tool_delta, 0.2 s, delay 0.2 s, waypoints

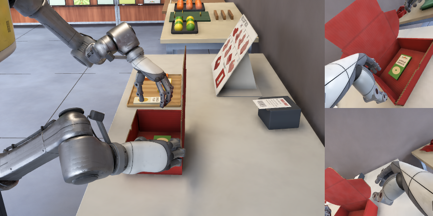R -10 446 745, 23 37 90, 97 1 -25, 26, tips 15 30 134, 25 71 135, 6 72 135, -11 73 131. L -49 498 1114, 1 100 0, -89 1 46, 68, tips 12 -9 134, 25 -93 135, 6 -94 135, -11 -94 132. Base. Camera 627, -1 43 90, 100 3 0

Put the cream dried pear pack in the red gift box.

R500500500500500500501t500500500i500501500m500500499 L433554500499501535501t500500500i500500500m500500500r500500500 B500500500
